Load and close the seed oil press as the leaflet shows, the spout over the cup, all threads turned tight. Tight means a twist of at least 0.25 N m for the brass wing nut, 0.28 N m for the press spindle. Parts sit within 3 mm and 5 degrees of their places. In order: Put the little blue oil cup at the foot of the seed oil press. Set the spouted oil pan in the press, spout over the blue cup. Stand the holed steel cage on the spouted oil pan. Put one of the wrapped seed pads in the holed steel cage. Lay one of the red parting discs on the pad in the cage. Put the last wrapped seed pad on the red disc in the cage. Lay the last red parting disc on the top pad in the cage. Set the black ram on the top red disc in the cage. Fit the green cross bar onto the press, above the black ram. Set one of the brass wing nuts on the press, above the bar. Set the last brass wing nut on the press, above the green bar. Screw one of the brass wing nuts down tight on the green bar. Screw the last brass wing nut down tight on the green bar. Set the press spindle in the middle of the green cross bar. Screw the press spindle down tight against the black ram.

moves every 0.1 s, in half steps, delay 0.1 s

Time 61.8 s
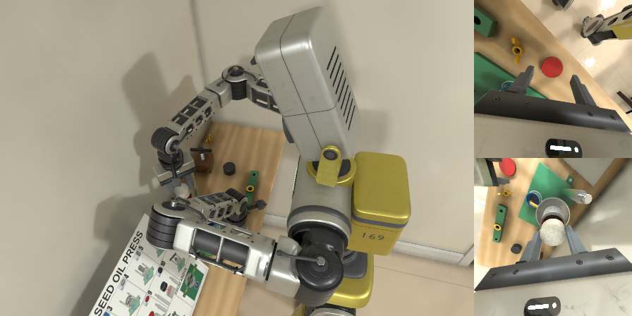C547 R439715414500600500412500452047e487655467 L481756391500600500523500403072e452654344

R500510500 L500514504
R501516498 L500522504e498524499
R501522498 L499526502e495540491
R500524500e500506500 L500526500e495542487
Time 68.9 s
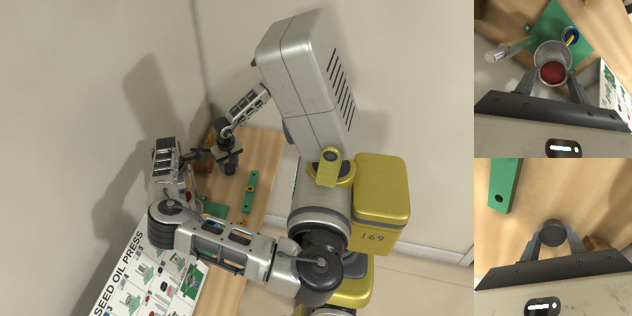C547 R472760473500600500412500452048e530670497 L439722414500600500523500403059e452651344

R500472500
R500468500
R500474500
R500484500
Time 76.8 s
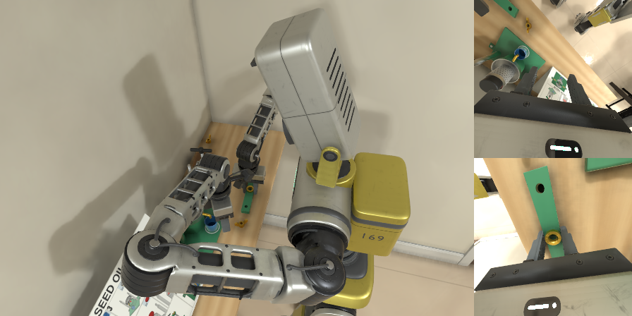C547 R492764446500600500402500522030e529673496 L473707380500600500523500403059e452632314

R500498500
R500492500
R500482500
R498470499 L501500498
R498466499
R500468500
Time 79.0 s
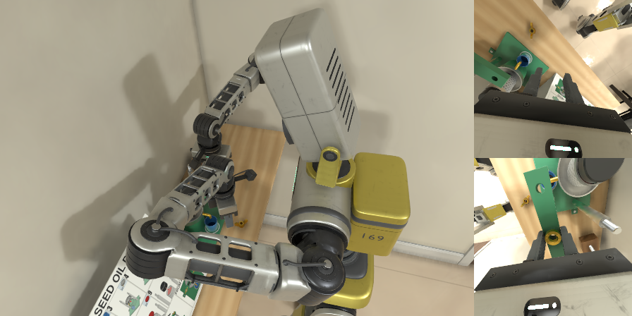C547 R463717428500600500403500526030e505656487 L476717388500600500525500403041e451638325

R435426460e451460449 L514560548502496501500
R436428458499502502500e454464446 L514562546
R438444459e459472446 L514562546503496499500
R440466462501502503500 L514564546500496500500
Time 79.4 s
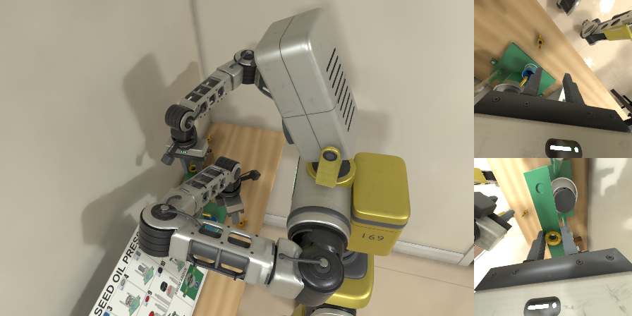C547 R449701420501600500404501527030e494648475 L479731399500600500528500404041e451647339

R459502475 L513564543500496500500e516544553
R479530488500502500500 L511564538e518540548
R493528497 L507556527502498501500
L504544515
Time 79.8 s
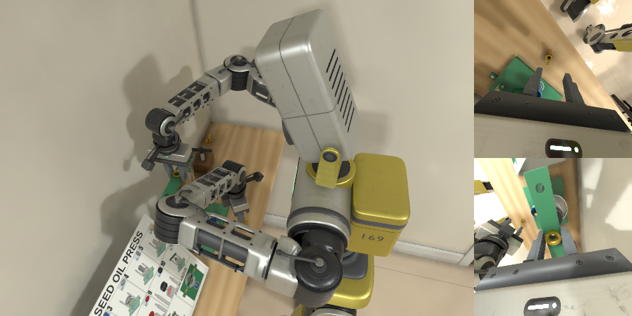C547 R439700414500600500404500529030e488648467 L482746408500600500530500405041e455657351

L504524506
hold
hold
hold
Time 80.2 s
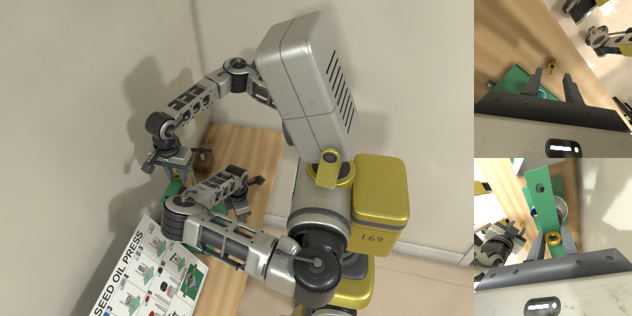C547 R439702414500600500404500529030e487649467 L482752410500600500531500405041e456661353

R502502501 L499512502500498500500
R502508501500498500500 L498526504e501532498
R501512503 L500538504e502544496
R500514500 L500542500e504542500
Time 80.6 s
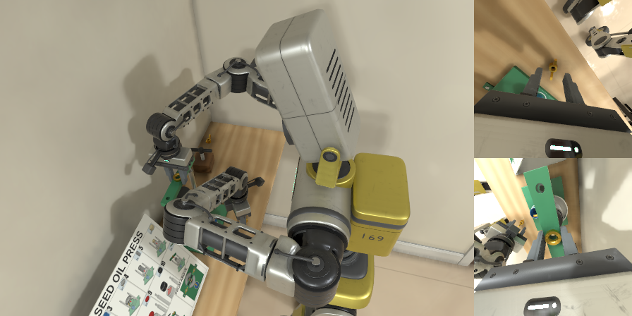C547 R439703414500600500404500528030e487649467 L482756411500600500532500405041e456664353

R500514500 L503536499e504534500
R500510500 L500526500e503530497
L500516500e502526495
R501500498 L500506500e501518494
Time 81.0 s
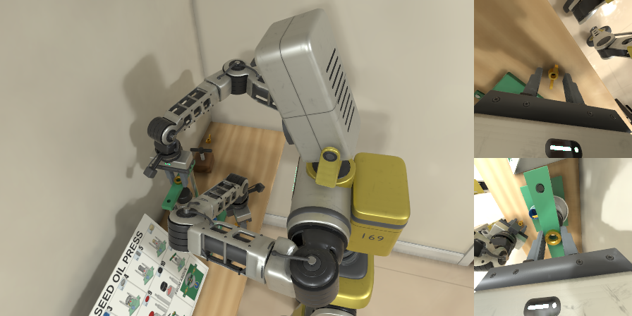C547 R439707414500600500404500528030e487650467 L482763411500600500532500405041e457672353

L500502500e500510496
hold
hold
L501500498500500500460
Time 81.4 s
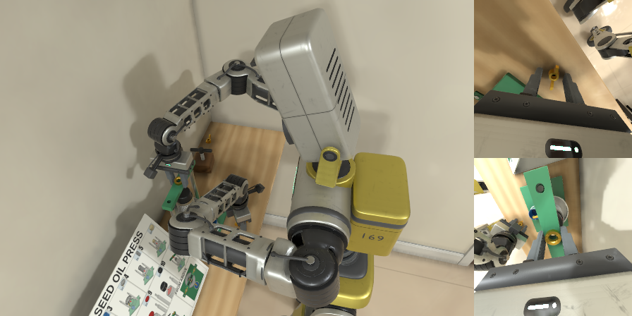C547 R439707414500600500404500528030e487651467 L482764411500600500532500405041e457675352

L501500498500500500460
L500500500500500500470
hold
L502498501
L502490501
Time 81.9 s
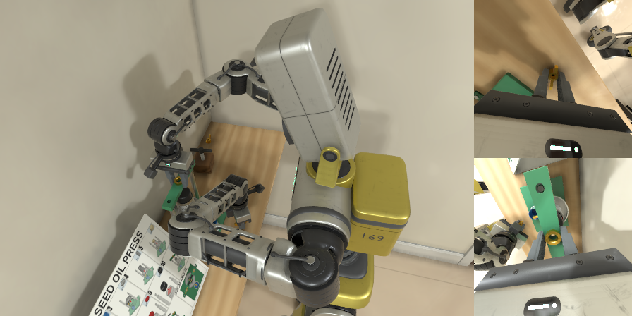C547 R439707414500600500404500528030e487651467 L482764411500600500532500405018e457675352

R502496501 L500482500
L500474500
L500468500
L500474500
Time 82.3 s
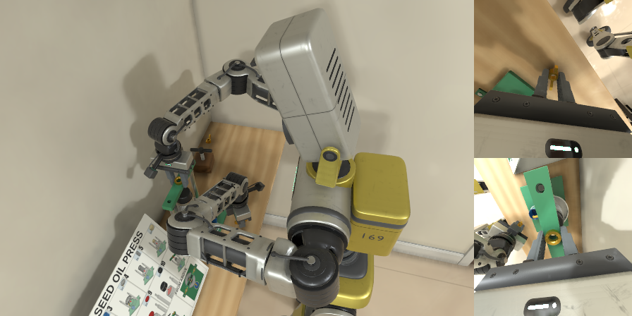C547 R439707414500600500404500528030e487651467 L482760411500600500532500405018e456673352

L501484498
L500492500
hold
hold
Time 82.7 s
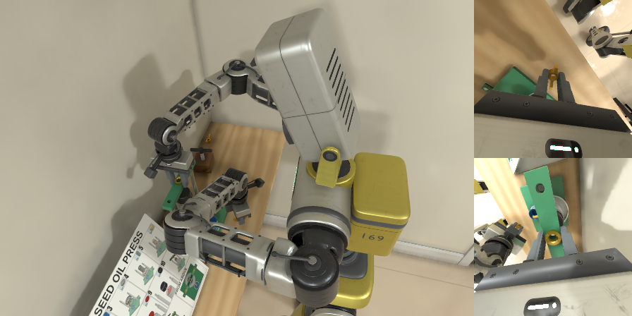C547 R439707414500600500404500528030e487651467 L482756411500600500532500405018e455671351

hold
R500506500
R500516500
R500518500
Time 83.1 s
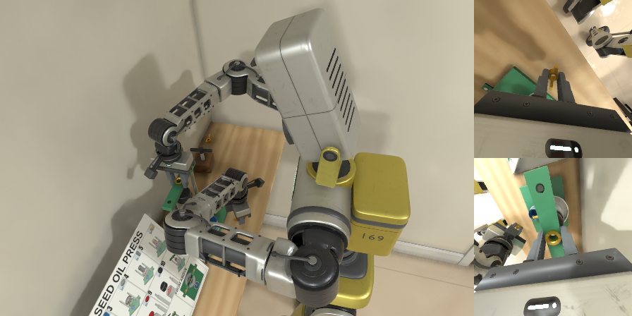C547 R439708414500600500404500528030e487651467 L482756411500600500532500405018e455671351

R500514500
R501508498
R501506498499500502514
hold
